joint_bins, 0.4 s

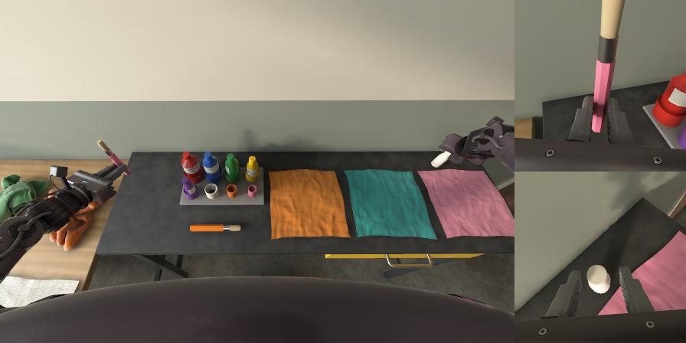R joints 58 56 -78 36 -30 -10 106, 604 -682 938, 47 -39 -79, -64 -77 0, 43. L joints -32 50 15 96 -19 16 -138, 504 421 995, 88 -32 -34, -34 -94 0, 15. Torso joints 871. Base. Head 0 57. Camera 124 -1 1568, 54 0 -84, 0 -100 0

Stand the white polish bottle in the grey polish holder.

128 129 128 130 128 127 128 73 128 128 128 128 128 128 128 21 128 128 128 128 128 128
